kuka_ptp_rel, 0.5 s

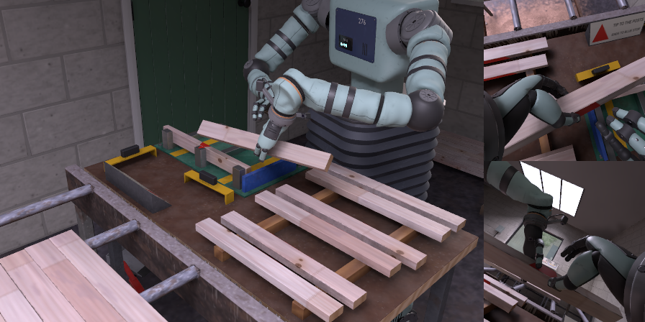R joints 48 20 -72 100 -43 -58 128, 470 126 204, 65 63 -42, 47 10 88, 47, tips 12 10 104, 18 69 105, 4 69 105. L joints 50 55 -39 96 110 -97 115, 493 183 173, -34 -68 -65, -64 -33 69, 35, tips 15 -14 105, 19 -62 105, 4 -62 105. Torso joints 282. Base. Camera 1069 1178 705, -41 -80 -45, -89 45 1

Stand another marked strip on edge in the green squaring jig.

R: PTP_REL {A1 0.84, A2 -4.11, A3 -0.15, A4 -9.67, A5 -6.87, A6 3.28, A7 7.13}
R: GRIP(20.7)
R: SET_thumb({thumb_x -0.1, thumb_y 13.6, thumb_z 0.0})
R: SET_index({index_x 0.0, index_y -14.2, index_z 0.1})
R: SET_middle({middle_x 0.0, middle_y -14.2, middle_z 0.1})
L: GRIP(20.8)
